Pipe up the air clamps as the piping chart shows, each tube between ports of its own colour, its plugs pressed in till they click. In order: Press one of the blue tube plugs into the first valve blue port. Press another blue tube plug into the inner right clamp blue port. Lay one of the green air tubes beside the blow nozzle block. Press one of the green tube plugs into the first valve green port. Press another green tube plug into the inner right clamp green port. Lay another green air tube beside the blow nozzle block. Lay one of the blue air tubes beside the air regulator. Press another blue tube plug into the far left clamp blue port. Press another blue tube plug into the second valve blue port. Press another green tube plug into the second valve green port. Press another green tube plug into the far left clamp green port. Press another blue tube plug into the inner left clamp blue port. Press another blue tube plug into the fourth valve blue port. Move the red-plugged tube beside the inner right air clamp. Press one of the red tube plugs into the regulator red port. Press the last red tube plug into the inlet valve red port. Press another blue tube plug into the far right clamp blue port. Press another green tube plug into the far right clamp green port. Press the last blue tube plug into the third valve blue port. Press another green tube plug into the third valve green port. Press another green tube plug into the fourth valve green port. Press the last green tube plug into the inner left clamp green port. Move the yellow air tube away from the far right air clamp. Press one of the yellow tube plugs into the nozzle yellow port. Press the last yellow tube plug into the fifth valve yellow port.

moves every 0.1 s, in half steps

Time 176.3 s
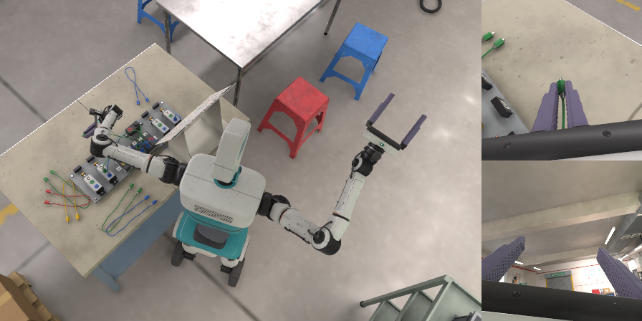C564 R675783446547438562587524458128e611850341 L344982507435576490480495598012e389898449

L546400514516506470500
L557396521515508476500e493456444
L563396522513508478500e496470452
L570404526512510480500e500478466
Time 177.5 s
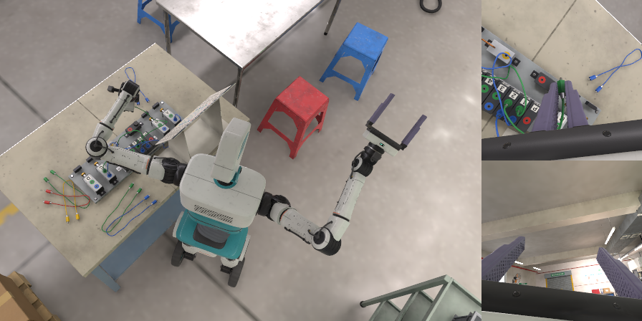C564 R675783446547438562587524458128e612850341 L404942528479595525496474596012e388892442

L618512542507510475500
L614518540507508471500
L610526539506506467500
L605536537506504463500
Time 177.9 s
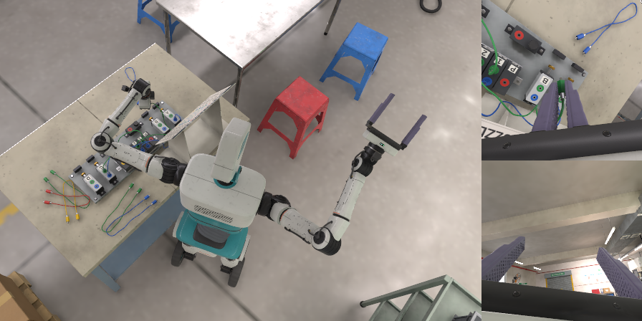C564 R675783446547438562587524458128e612850341 L429947537502595530495470595012e391899452

L597550534503502457500
L586558530500500454500
L576562525498496450500
L559560521493486444500
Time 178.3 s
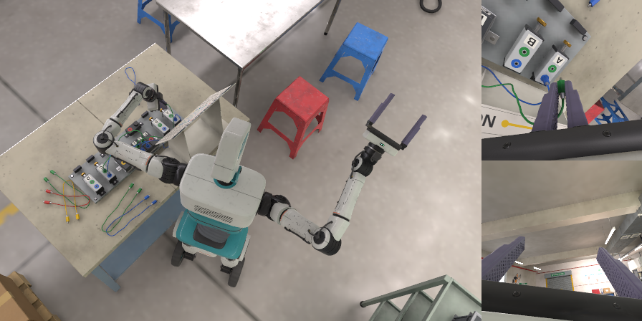C564 R675783446547438562587523458128e612850341 L447959543535589529483476595012e392902455

L540554513487476443500
L519548510486462449500
L503544506485446460500
L496542500487452473500
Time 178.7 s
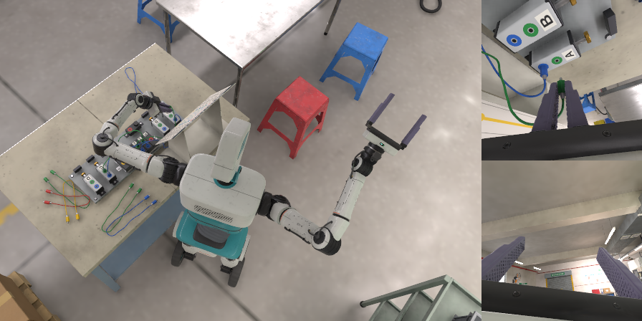C564 R675783446547438562587523458128e612850341 L451970545554576535448497586012e391901453

L498544498
L500536500498496498500
hold
L500502500
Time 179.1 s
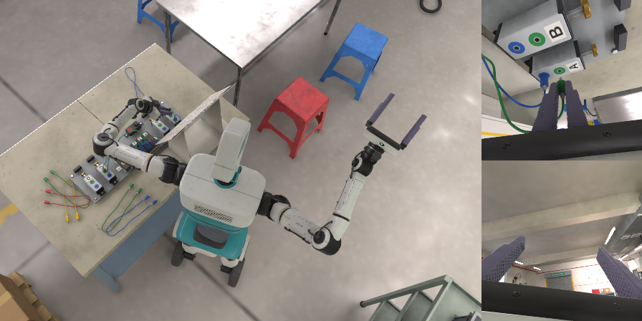C564 R675783446547438562587523458128e612850341 L451976545554576536444500583012e391901453

hold
hold
L500512500498500498500
L500524498496500497500
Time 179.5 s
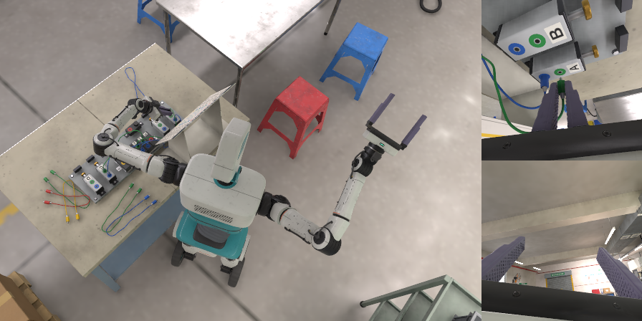C564 R675783446547438562587524458128e612850341 L451977545555576535444502583012e391902453

L500524498
L500518500
L500516500
L498516496498500502500
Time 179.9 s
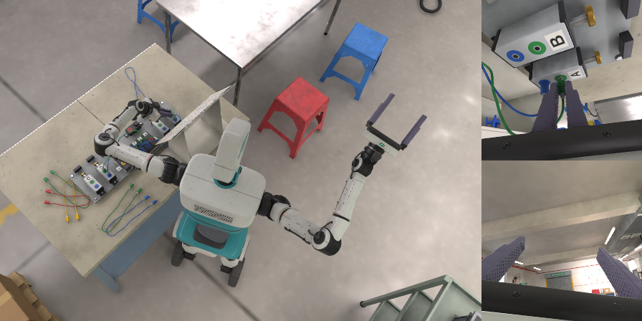C564 R675783446547438562587524458128e612850341 L451980545556575535444503583012e391904454

L498514496
hold
hold
L498518496497500504500
L498524496
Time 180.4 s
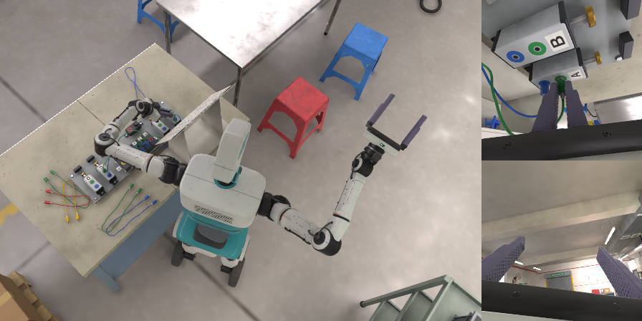C564 R675783446547438562587524458128e612850341 L451981545555576535444502583012e391904454

L496530497497500504500
L496536497495500505500
L495540495
L495546495495500507500
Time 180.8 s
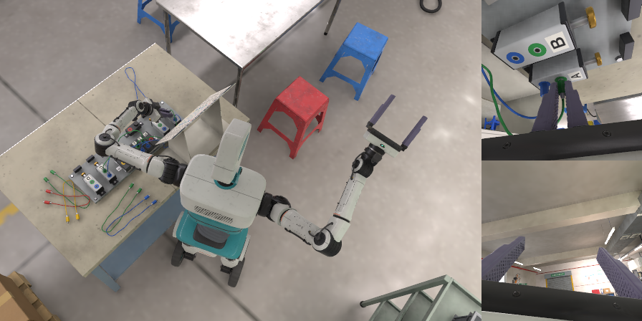C564 R675783445547438562587524458128e612850341 L451981545555575536444502583012e391904455

L493552495493500509500
L493556495
hold
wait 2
L493546495
